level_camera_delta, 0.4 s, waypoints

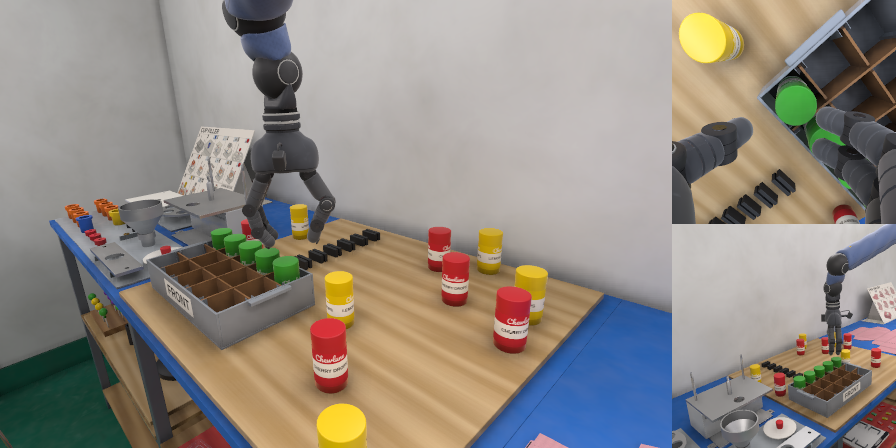R -91 237 672, -1 100 1, -100 -1 5, 54, tips 0 -39 176, 15 37 178, -15 37 178. Base. Camera 388, -2 32 95, 100 5 0

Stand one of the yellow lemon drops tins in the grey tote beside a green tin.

R581525422499501499501t500499500i500500500m500500500 B500500500
